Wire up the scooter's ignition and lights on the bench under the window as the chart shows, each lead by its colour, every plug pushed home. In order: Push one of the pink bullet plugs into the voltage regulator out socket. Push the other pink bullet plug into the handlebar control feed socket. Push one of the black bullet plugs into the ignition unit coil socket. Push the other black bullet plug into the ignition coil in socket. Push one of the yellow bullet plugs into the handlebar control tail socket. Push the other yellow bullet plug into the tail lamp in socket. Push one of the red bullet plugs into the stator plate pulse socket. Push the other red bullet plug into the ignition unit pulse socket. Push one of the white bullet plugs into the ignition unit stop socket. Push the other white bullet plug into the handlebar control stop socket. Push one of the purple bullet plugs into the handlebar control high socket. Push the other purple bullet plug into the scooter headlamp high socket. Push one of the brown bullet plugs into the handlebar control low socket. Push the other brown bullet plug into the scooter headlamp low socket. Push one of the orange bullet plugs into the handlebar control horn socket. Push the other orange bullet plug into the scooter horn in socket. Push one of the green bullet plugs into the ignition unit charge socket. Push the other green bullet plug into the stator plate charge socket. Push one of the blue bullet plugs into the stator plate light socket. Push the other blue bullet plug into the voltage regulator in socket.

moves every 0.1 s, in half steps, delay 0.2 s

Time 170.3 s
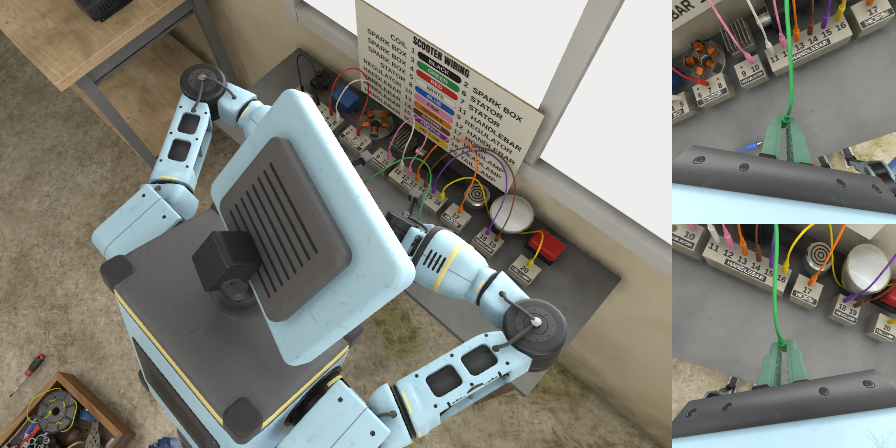C565 R527767368531585542594480471010e563707290 L495768399542585531527521406009e411707427

R506472538546528503500 L549474498495472455500
R505484524529518502500 L530484499497482471500
R504492511515508501500 L513492499499490486500
L504498500
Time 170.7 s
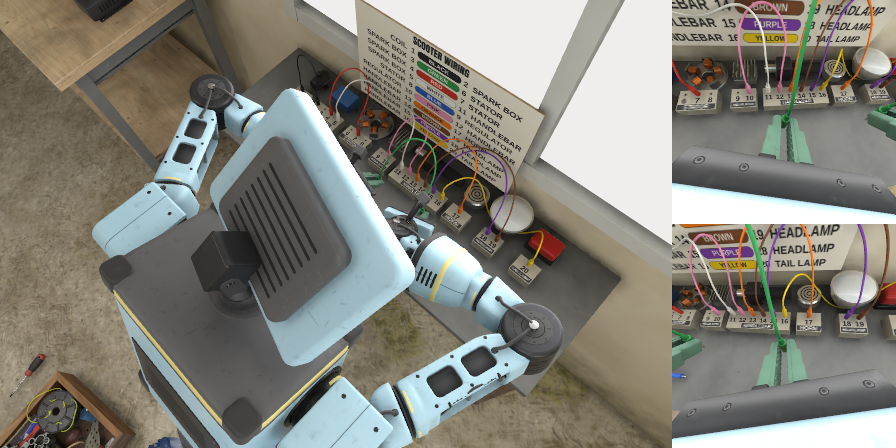C565 R528761377541567562584498446010e562712291 L507762398562567540553502415010e415714426

hold
hold
hold
hold
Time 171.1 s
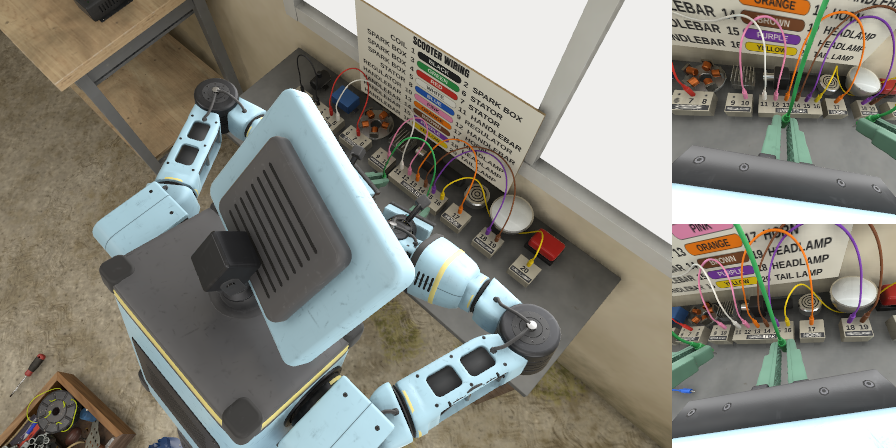C565 R529761378542565564583500445010e562713291 L508761399564565542555500416010e415714426

hold
B500502500
B500505500
B500509500
L498500501 B500513500
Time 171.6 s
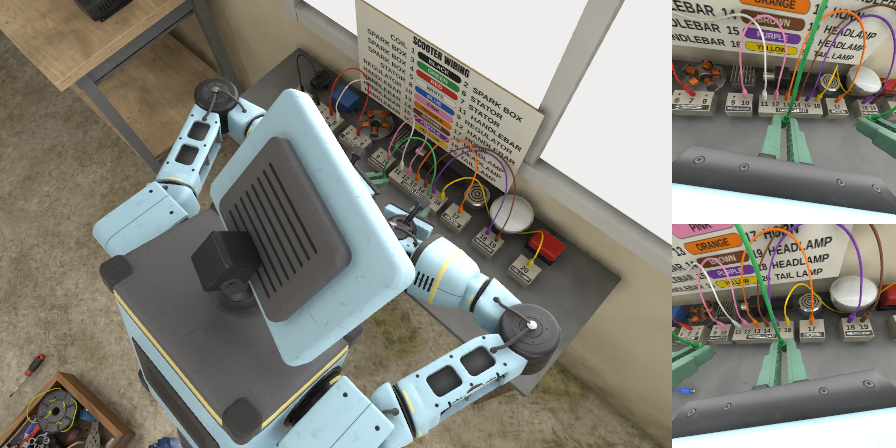C565 R529761378542565564583500445010e561713292 L507761399563565542555500416010e414714427

B500517500
B501521500
B501524500
B500526500
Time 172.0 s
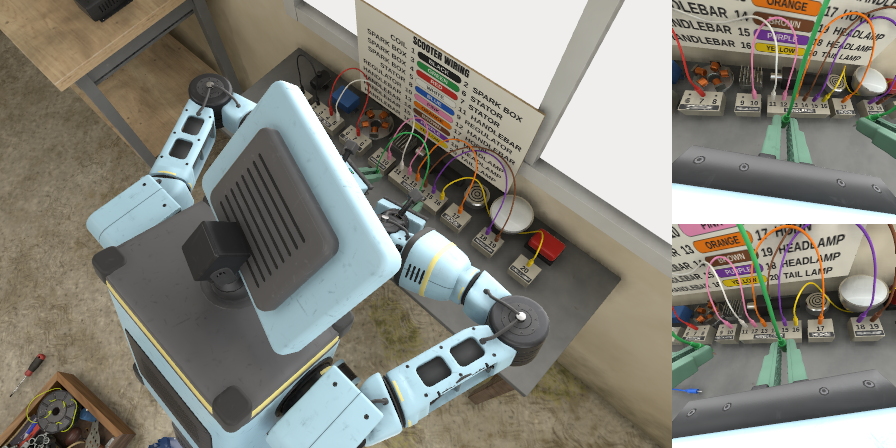C565 R524761383542565564583500445010e556713297 L502761404563565542555500416010e410714432

B500529500
B501532500
R498500501 B501534500
B501535500
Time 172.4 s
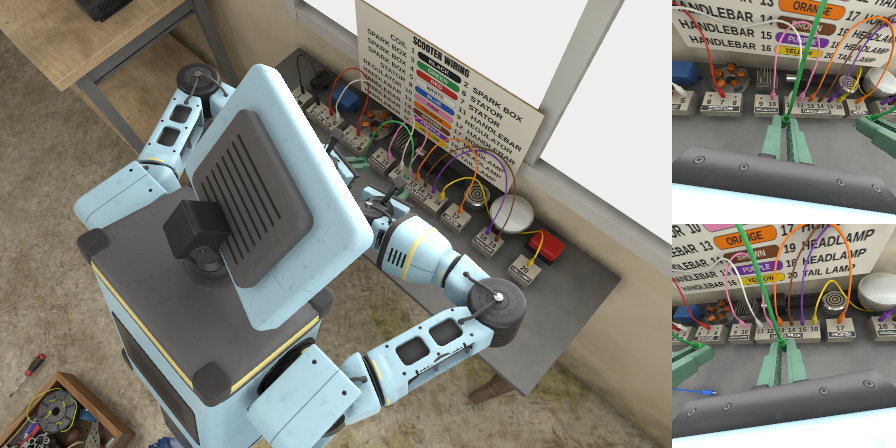C565 R515761392542565564583500445010e548713306 L494761413564565542555500416010e401714441

B500536500
B500538500
B501539500
B501539500
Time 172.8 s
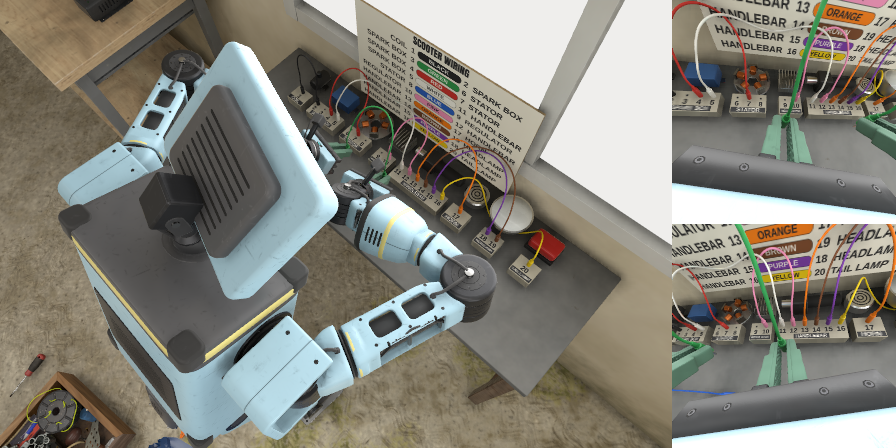C565 R504761404542565564583500445010e537713317 L483761424563565542555500416010e390714452

B501539500
B501538500
B501537500
B500537500
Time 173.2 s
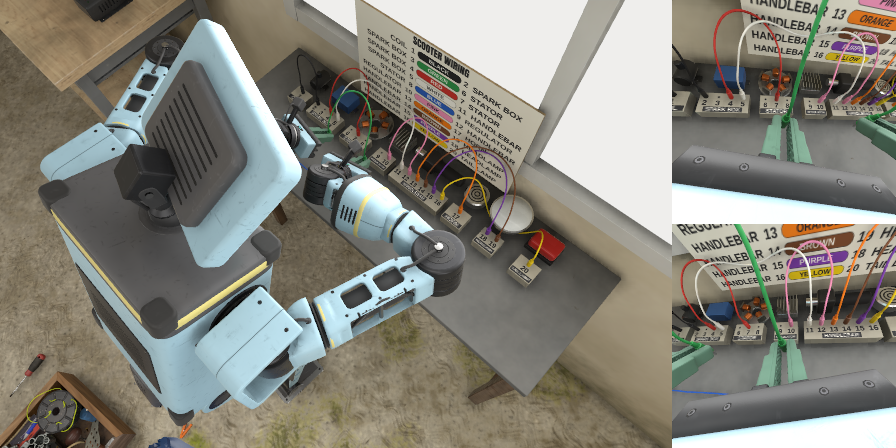C565 R494761415542565563583500445010e528713327 L473761435564565542555500416010e381714461

B500535500
B500532500
B501530500
B501528499
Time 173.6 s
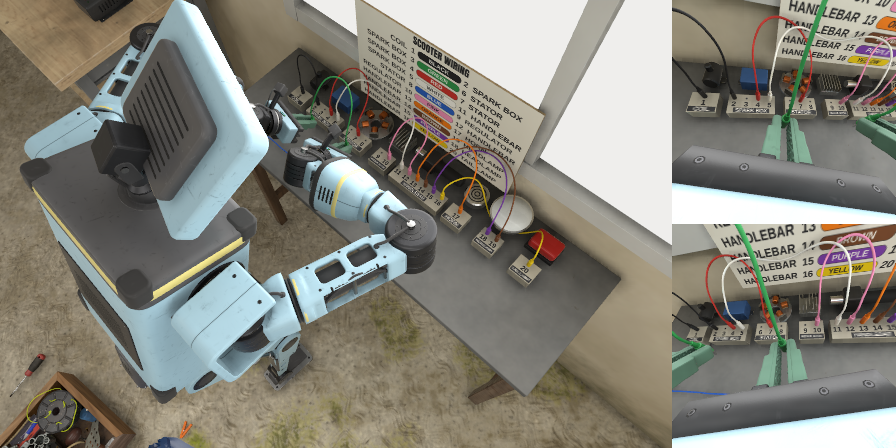C565 R482761427542565563583500445010e515713340 L461761448564565542555500416010e368714475

B501525499
B500522500
B500518501
B500515500
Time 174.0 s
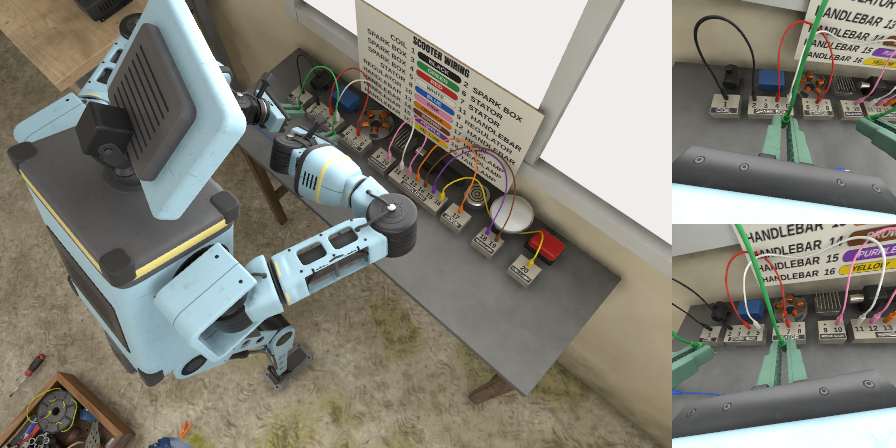C565 R474761435542565563583500444010e507713348 L453761456564565541555500416010e361714483

B500511500
B500507500
B500504500
hold
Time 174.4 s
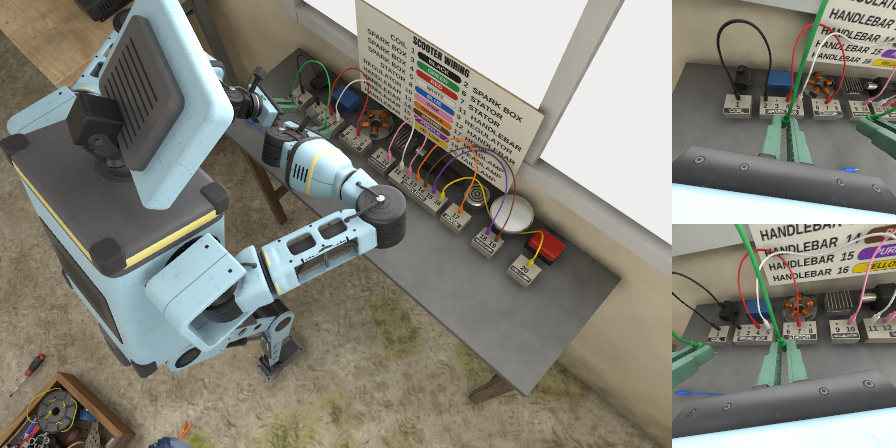C565 R471761438542565563583500444010e504713352 L450761459564565542555500416010e358714486

hold
R503504503 L503504503
R508510510 L509508507
R520524524 L523524521
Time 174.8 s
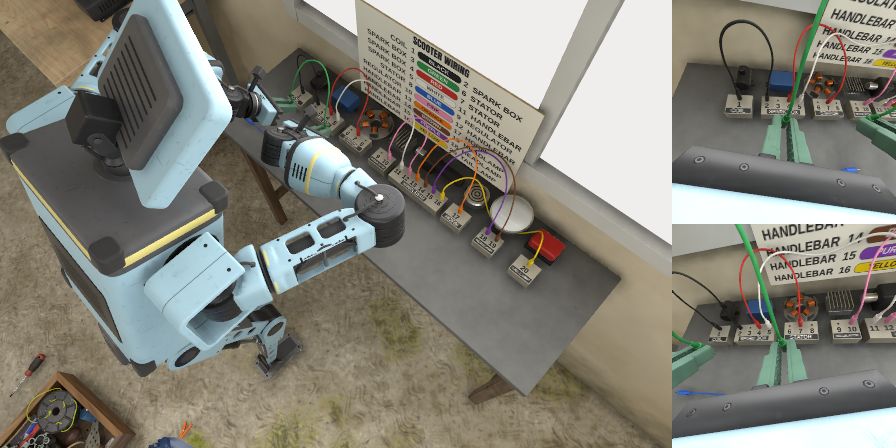C565 R471761439542565563583500444010e503713352 L450761460564565542555500416010e357714487

R532538539 L540538536
R544552552e490522513 L552552546e521522492
R548556558e488522518 L556556549501500497500e526522490
R546552553501500497500e486524518 L553552548e526522490
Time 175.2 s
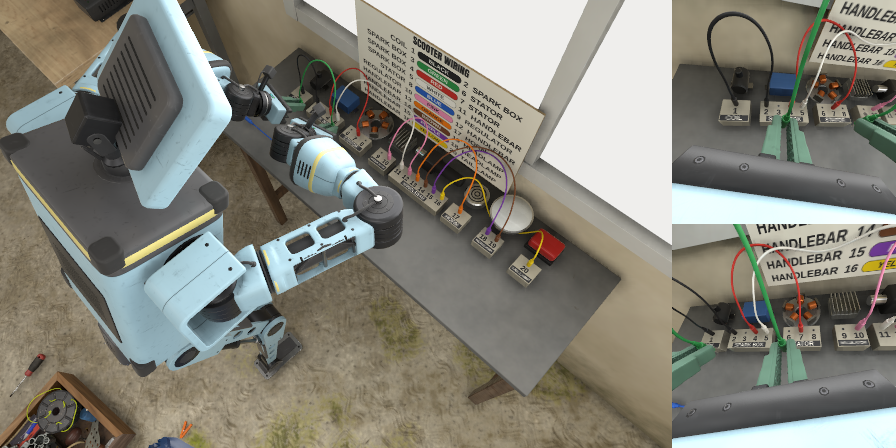C565 R477768447542565563583500444010e502717354 L458769466563565542555500416010e360718486

R539546545e485524517 L546544540e524520489
R525528531e489516511 L530526527
R510512515e496506506 L514512514
R501506504 L503506503
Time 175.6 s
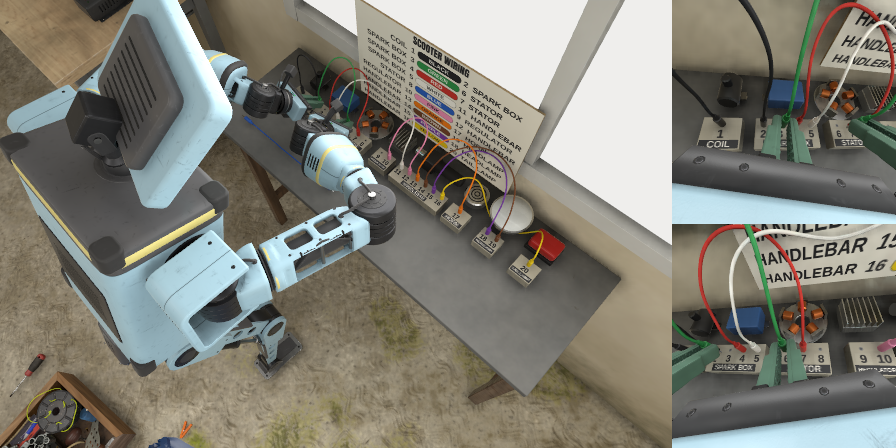C565 R486778457543564563583500444010e499721358 L467778475564564542555500416010e365722484

hold
hold
hold
hold
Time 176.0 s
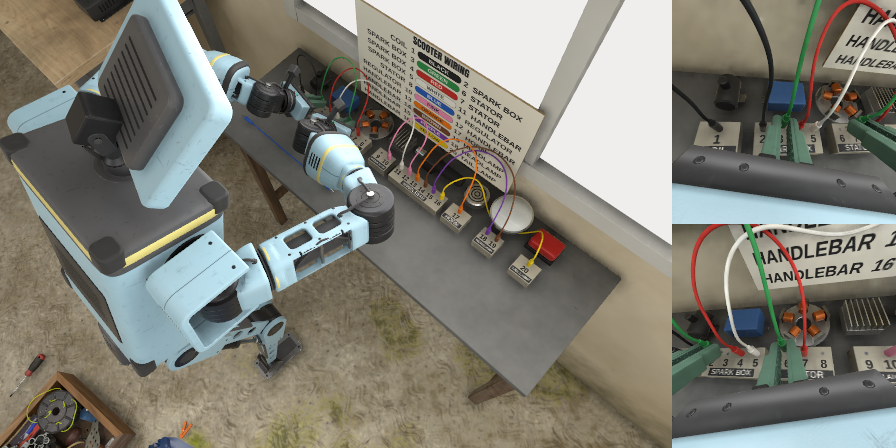C565 R486778457543564564583500444010e499722358 L468779475564564542555500416010e365722484

L500502500
R500502500 L502504499
R501504502 L503506501
R501506502 L503506501
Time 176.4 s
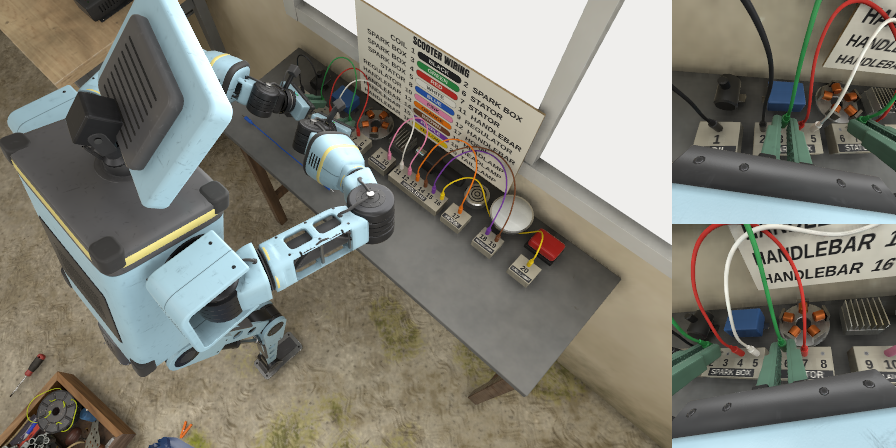C565 R486779457543564564583500444010e499722358 L468779475564564542555500416010e365723484

R500506500 L502506499
R500508500 L500508500
R500510500 L500510500
R500510500 L500512500
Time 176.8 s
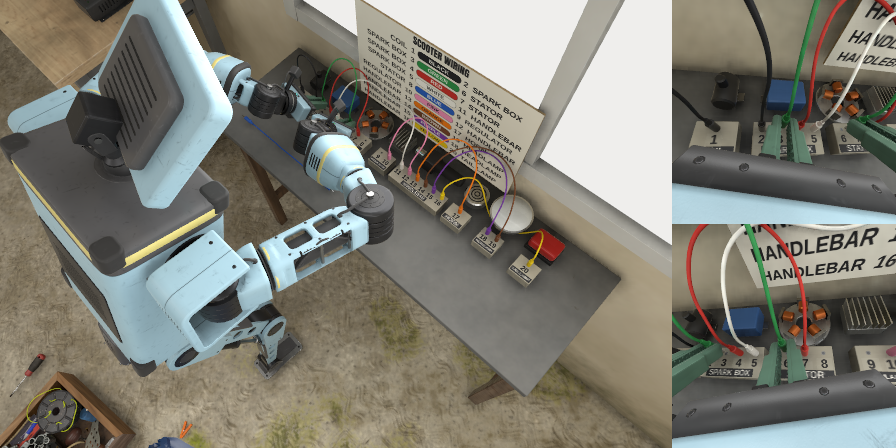C565 R486780457543564563583500444010e499723358 L468781475564564542555500416010e366724483

R500510500 L500512500
R500512500 L500510500
R500512500 L500512500
R500512500 L501514497
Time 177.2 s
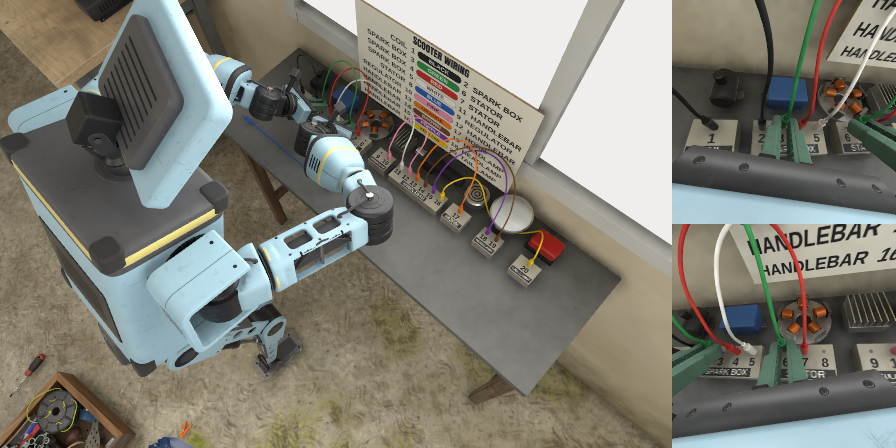C565 R486782457543564564583500444010e498724358 L468783475564564542555500417010e366725483

R500514500 L501514497
R500514500 L501514497
R500514500 L501516497
R500518500 L502520499
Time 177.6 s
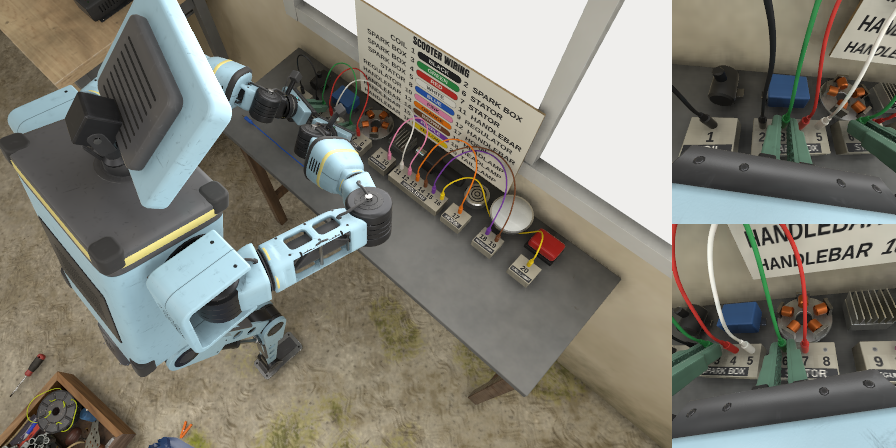C565 R486784457543564564583500444010e498726358 L468785475564564543555500417010e366726482

R500518500 L502520499
hold
R500512500
hold
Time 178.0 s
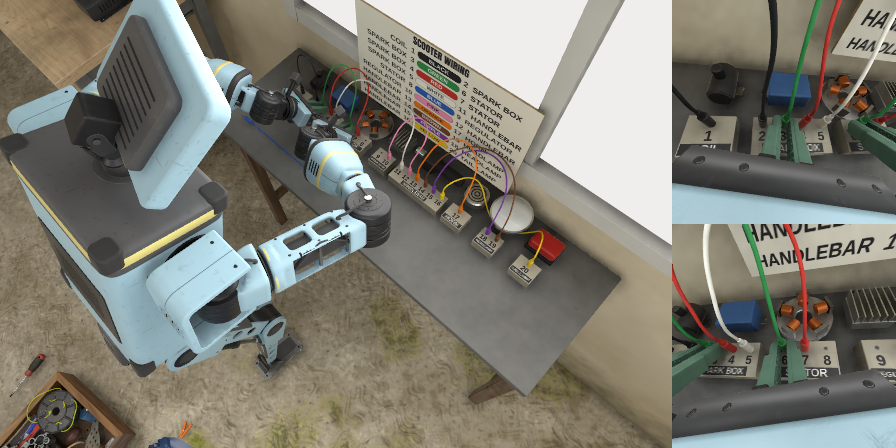C565 R486785457544563564583500444010e497727358 L468786475564563543555500417010e366727482

hold
R500514500
R500518500
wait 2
R500510500 L502506499500500500500
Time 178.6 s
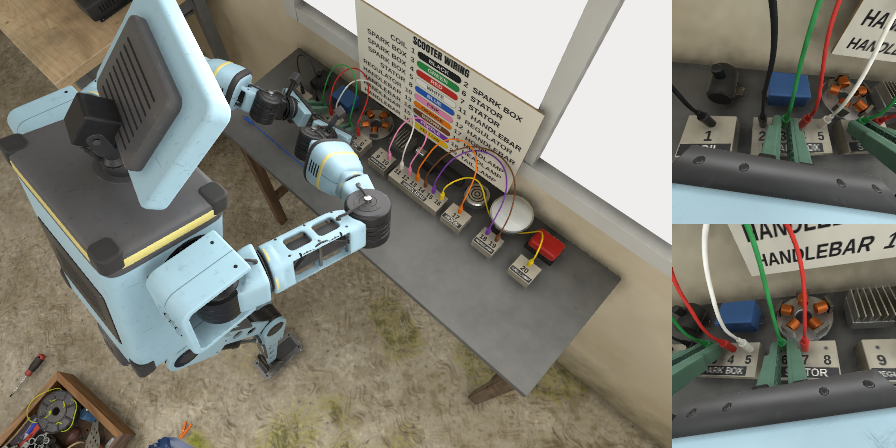C565 R486785457544563564583500444010e497727358 L468786475564563543555500417010e366727482

R500502500498500501514e501492502 L502502499500500500515e503494501
R500500500498500501508 L502500499500500500508
hold
hold
hold
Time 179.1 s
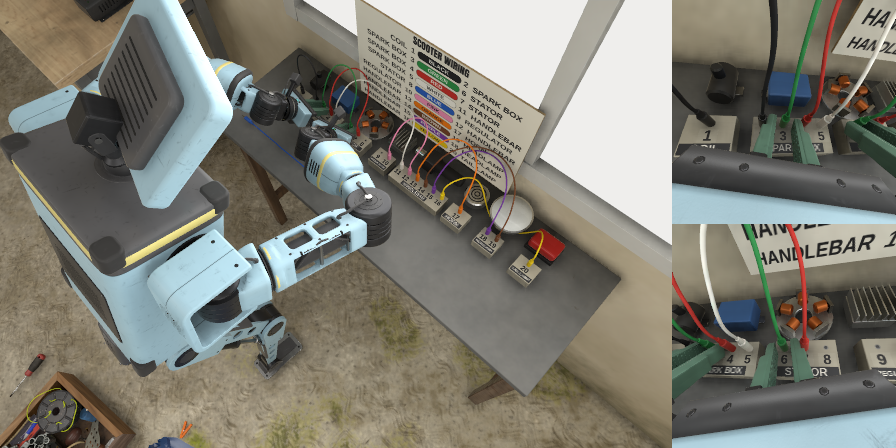C565 R486786457544563564583500444018e498726358 L468786475565563543556500417018e366727482

R499498498 L497500499
R498494494 L494496496
R489484483 L482484488
R480470469 L469470480
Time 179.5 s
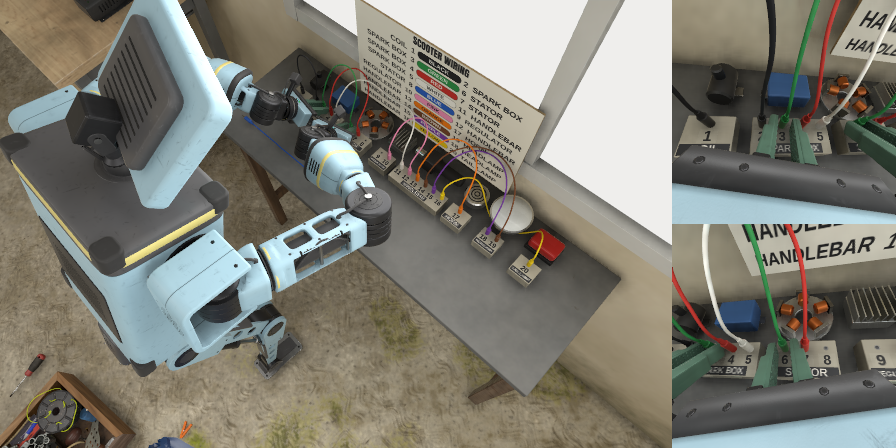C565 R486785457544563564583500444018e498726358 L468786475565563543556500417018e366727482

R469454454e519476478 L454454469
R460444442500500500526e520468475 L442444460499500503526
R458444437496496500500e520466475 L435444459500504506500
R460452441489490500500e519464478 L435452465501508514500
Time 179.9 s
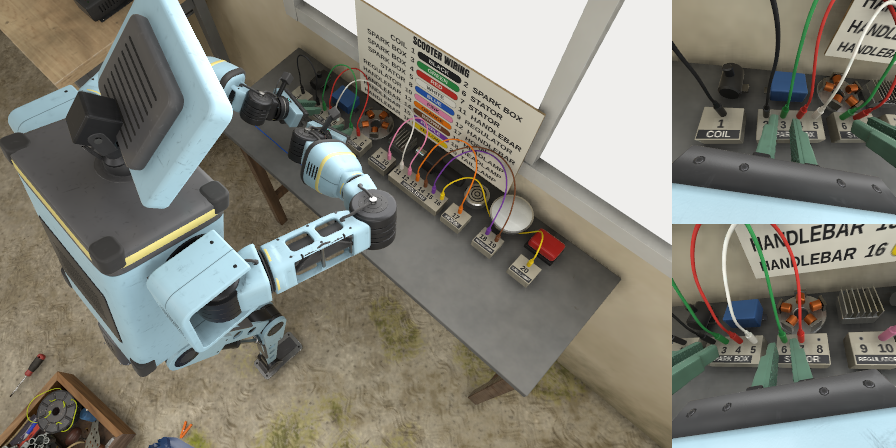C565 R481777449543563564583500444018e501721354 L460778470565563543555500417018e359723485

R469474452478480498500e515460483 L439476481501518530500
R479494463467470498500e510454487 L445498496502528544500
R485512472458462497500 L446514506504534554500
R489518472454458497500 L448520509503536559500
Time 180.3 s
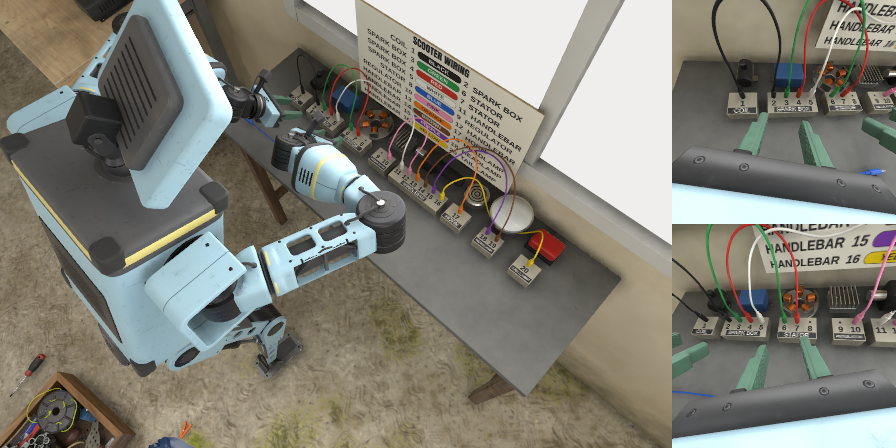C565 R473769437537570561589493454044e505712349 L446770464558572538546509412044e353713488

R489520472454458497500 L447520514504536561500
R489518472454458497500 L446518515504538561500e518456497
R491518471454458497500 L446516515504538561500
R491516471454458497500 L446514515504536561500
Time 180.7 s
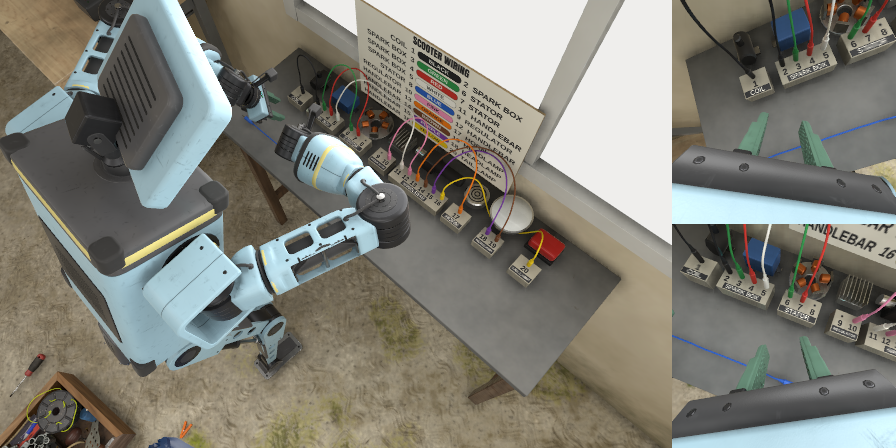C565 R470773431523587544597480488044e505704350 L435774466532590529513527404044e353703488

R490514469455458496500 L446514515504536561500
R492516469455458496500 L446514517504538561500
R494514468453458495500 L447512518504538561500
R495514470453458495500e474490542 L449514518506536560500e548492486
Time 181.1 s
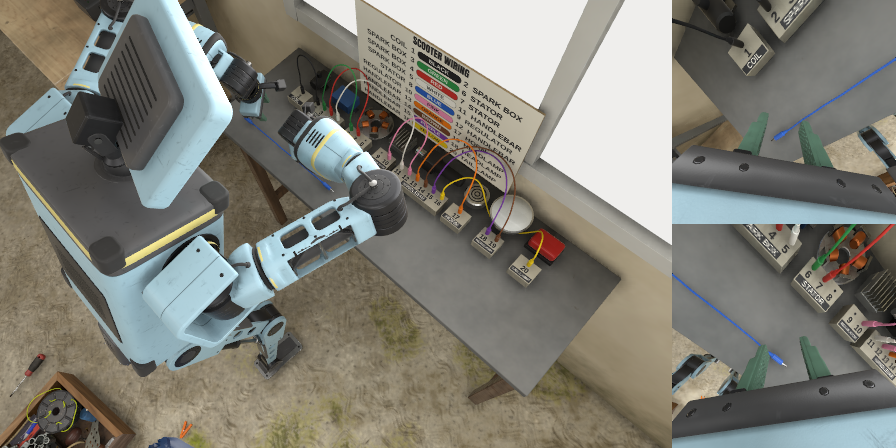C565 R468776425516597518594479525044e502700356 L423777470498596529473527408044e360699487

R494512474455460496500e472494543 L453522516505534558500e556500483
R496512478460462496500e474502538 L463532514505532552500
R498510484467468498500e476506533 L476542509504528543500
R501508491475476497500 L487544505504522533500
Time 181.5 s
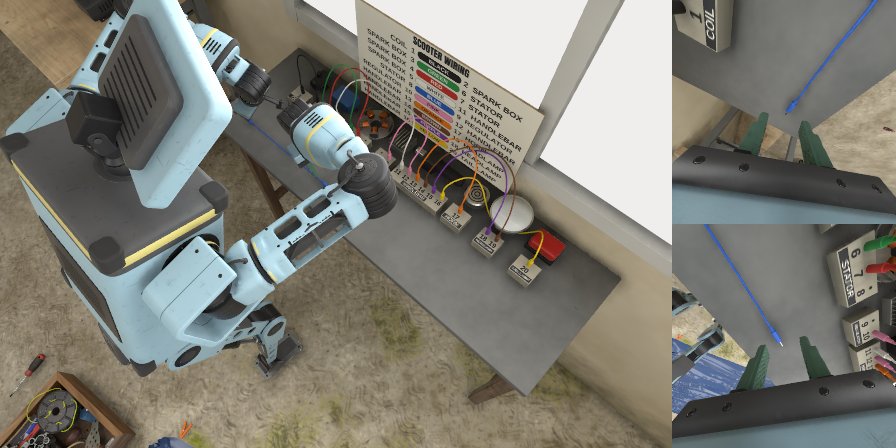C565 R467779419518598490581491558044e496699364 L413781474467586538441512420044e371699483

R500506496484488498500 L494534502504512520500
R501504497493494498500 L499518503501506508500
hold
L500502500500500500500
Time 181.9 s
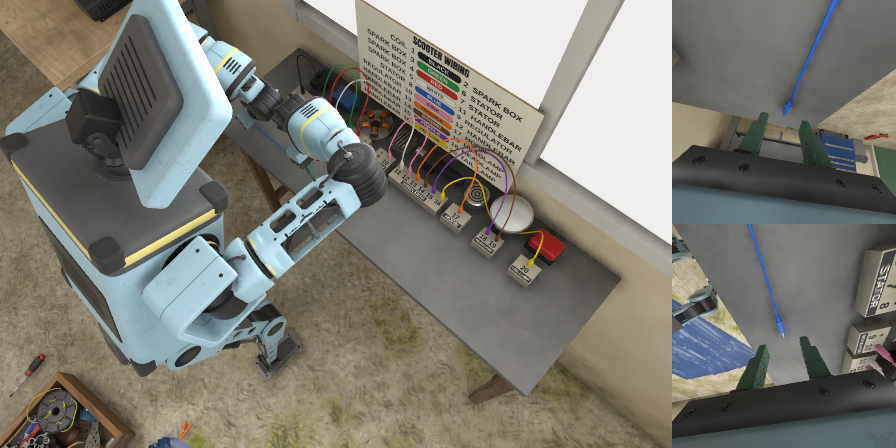C565 R467780417522595478572500570044e493700368 L410789475455577545430501429044e378704480

hold
hold
hold
L493506505500500500474
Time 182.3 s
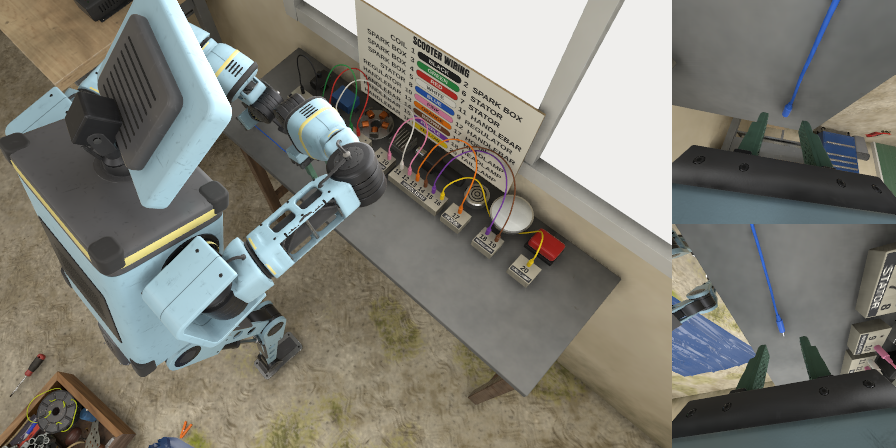C565 R467780417522595478571500570044e493700369 L410790475455577546429500430044e378704480

L486512508500502500500
L488516507
L495516504
L500516500
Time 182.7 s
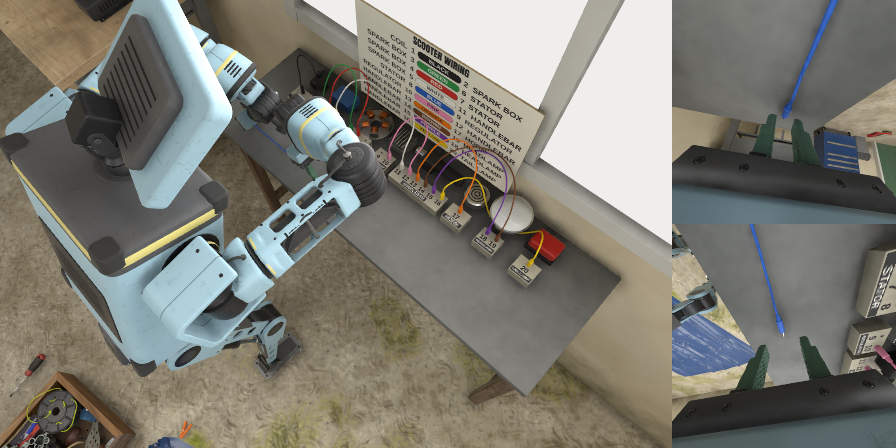C565 R467780417522595478571500570044e493700368 L408792476455577546428500430018e377705481

R500500500 L499516498
L500516500
L501512502
L500508500
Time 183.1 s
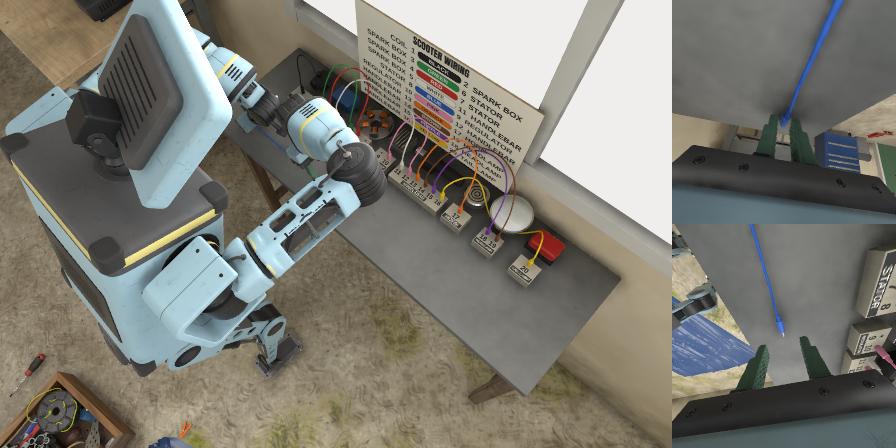C565 R467780417522595478571500570044e493700368 L408795476455577546428500430017e377708481

L500508500500500500483
hold
hold
hold
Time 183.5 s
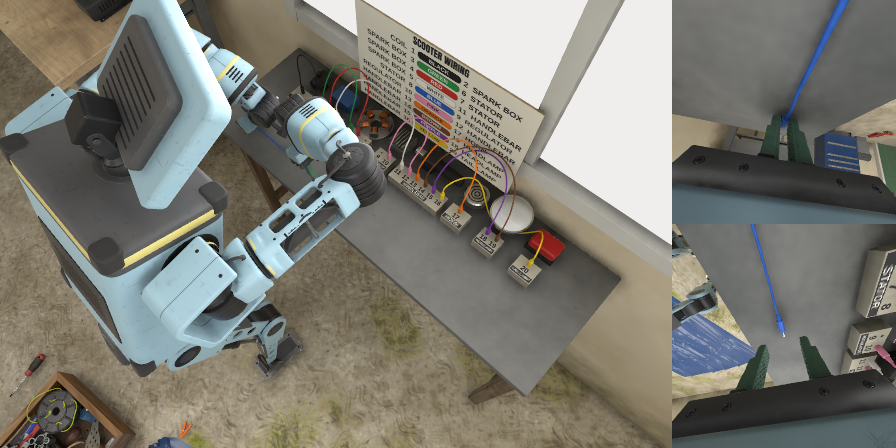C565 R467780417522595478571500570044e493700369 L409795476455576547428500430010e378708480

L498508501497500499500
R501502502497500499500 L500508500497500497500
R501506502493500494500 L500506500493500494500
R500516500485500484500 L500500500483500483500
R498526501475500475500 L501492497472500472500
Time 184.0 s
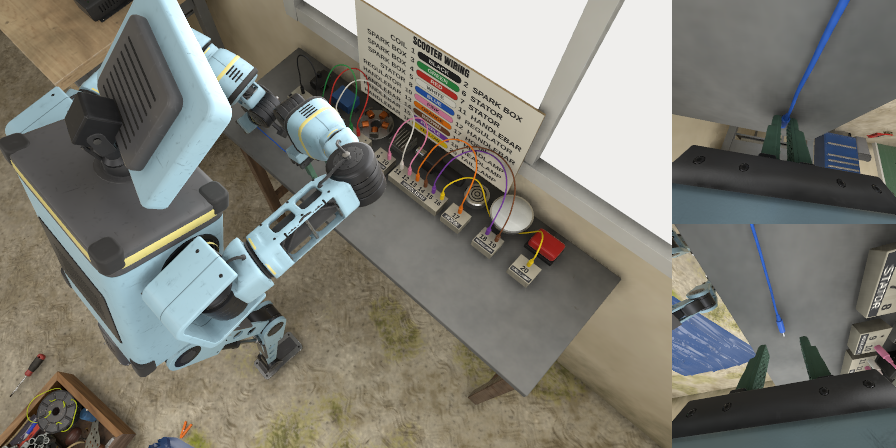C565 R467781417524594476571500570044e492701370 L409795476456577546428500430010e377708481

R498530501469500469500 L501486497468500467500
R498528501471500470500 L502484499471500470500
R498520501481500479500 L502488499479500480500e449486513
R499510498489500489500e471508520 L501494497490500491500
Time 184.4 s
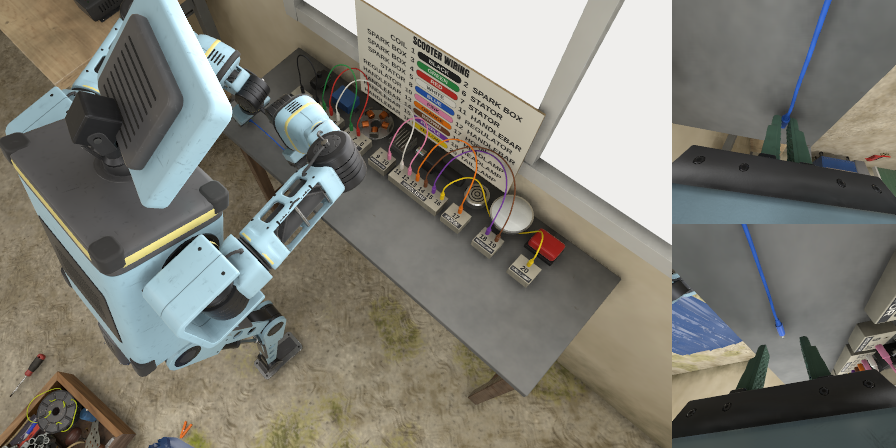C565 R467787417541581458571500570044e480707382 L409793476474593527428500430010e360705487

L501498497
hold
hold
hold
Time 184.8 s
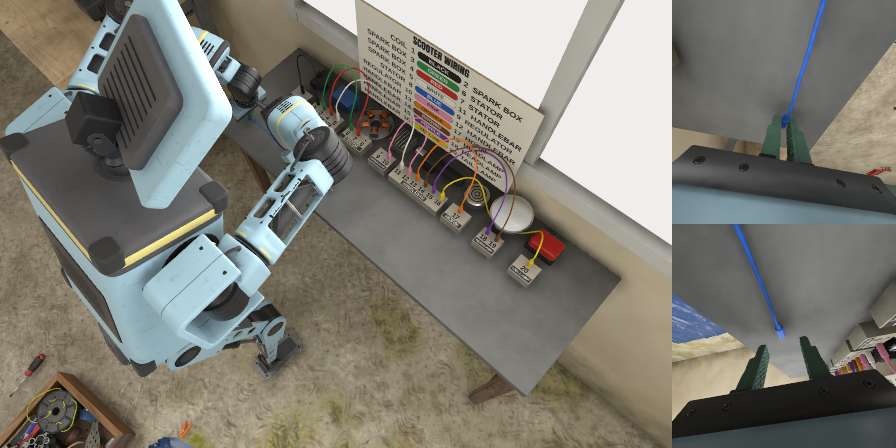C565 R467788417545576454571500570044e476708385 L409792475478595523428500430010e358703487

hold
R505506496500500500474
R507512491
R505518492
R501518497502498499500
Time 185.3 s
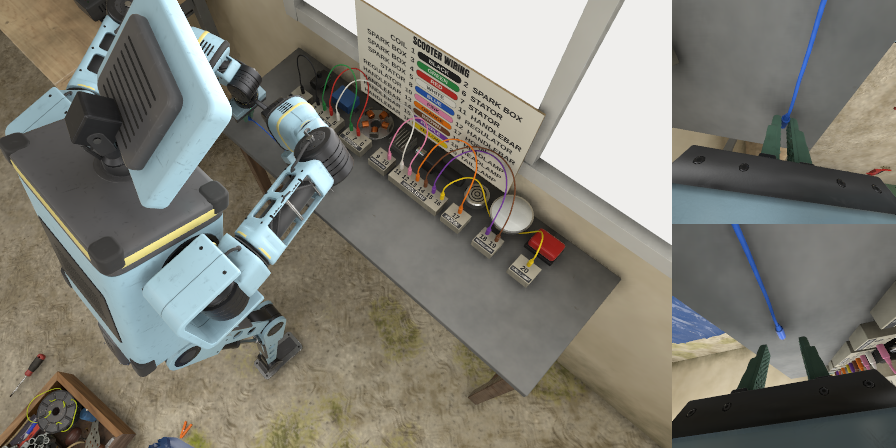C565 R468789416545576454571500570027e477709384 L409792475477595523428500430010e358703487

R500516500
R498516501500500500500
R500516500
R500512500
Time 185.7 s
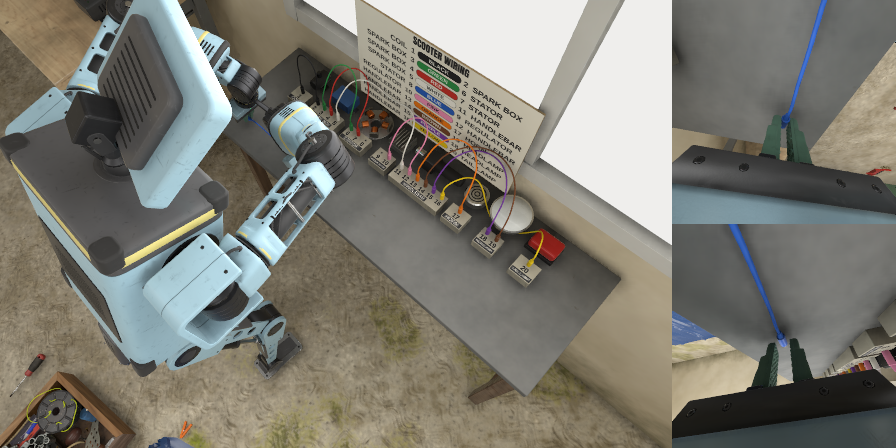C565 R468793416545577455571500570018e477711384 L409792475477595523428500430010e358703487

R500506500
R500504500500500500482
L500500500
hold
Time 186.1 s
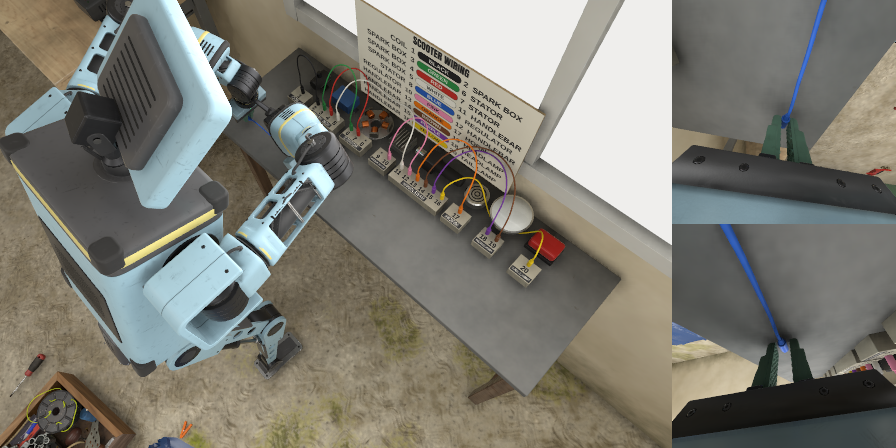C565 R468794415545576454571500570014e476712384 L409792475477595523428500430010e358703487

hold
hold
R501500502503500501500 L502498499499498498500
R500494504507504502500 L504494499498496494500
R495474510518510502500 L509482495498490488500
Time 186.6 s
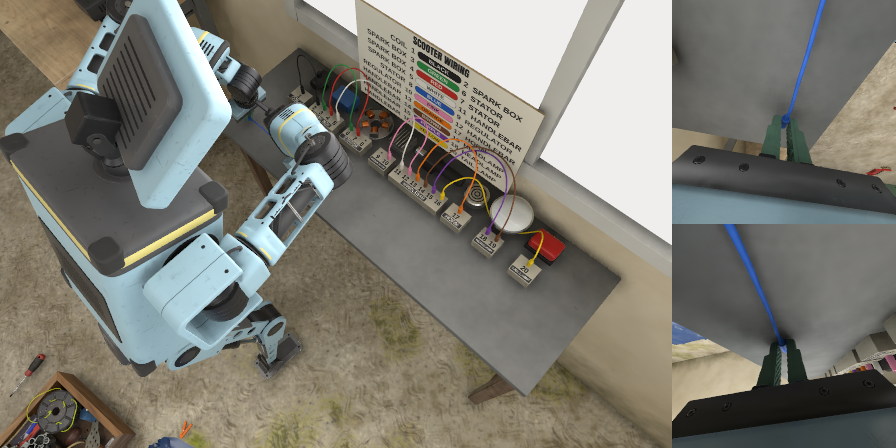C565 R468794416545577454571500570010e476712384 L409792475478595523429500430010e358703487

R491452514527518503500 L516470487498482479500
R491440516538526504500 L529462480497472471500
R498440516547530505500e550444457 L541460473497466465500
R513450512554534507500e560446440 L560462466497462458500
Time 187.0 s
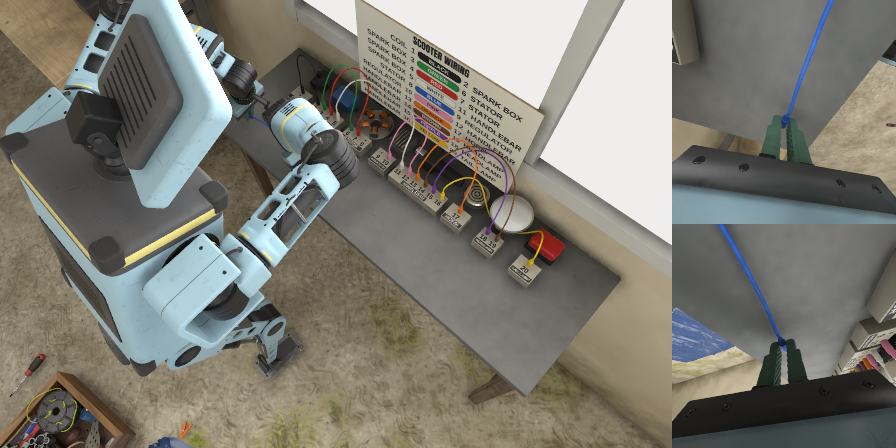C565 R467787418540583463577491563010e480707382 L412787474487597520436507423010e354702488

R528464506556536506500 L577466460496460457500
R538472504559538507500 L587470458495458455500
R542474503559538507500 L590470456495458455500
R544472502559538507500 L588470457497458454500
